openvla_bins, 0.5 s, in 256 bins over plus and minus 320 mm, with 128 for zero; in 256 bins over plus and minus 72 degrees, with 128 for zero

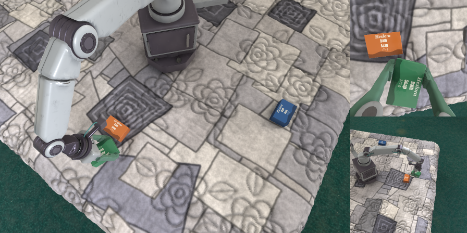R -225 106 626, 28 20 94, 56 77 -32, 59. Camera 696, -3 -34 -94

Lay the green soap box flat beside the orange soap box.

110 131 145 130 118 99 136
